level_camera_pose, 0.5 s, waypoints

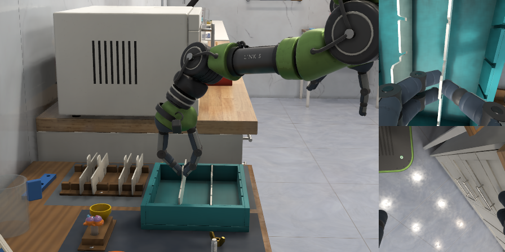R 387 279 1362, -28 94 19, -77 -34 54, 126, tips 0 -75 146, 12 74 147, -12 74 147. L -13 385 1101, 12 99 0, -99 11 6, 0, tips 0 6 144, 12 -8 146, -12 -8 146. Base. Camera 470, 0 25 97, 100 -1 0
R597570590472594519423466554126t500500500i500500500m500500500 L497596525512599500401511506000t500500500i500500500m500500500 B500500500

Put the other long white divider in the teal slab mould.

R597570591 L497600525512599499401512505000t500483491i500515493m500516492
